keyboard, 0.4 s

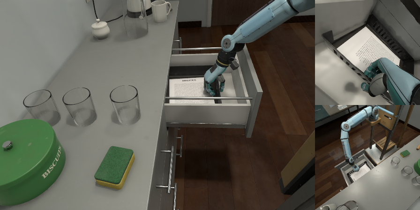R 215 681 849, 27 96 1, -96 27 -3, 23, tips 15 28 124, 21 66 125, 4 65 125, -12 66 122, -27 68 109. Camera 1299, -7 66 75, 100 10 0

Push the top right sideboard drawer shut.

> r25 w1 z8 thumb 0 -4 1 index 0 4 0 middle 0 4 0 ring 0 4 0 little 0 4 0
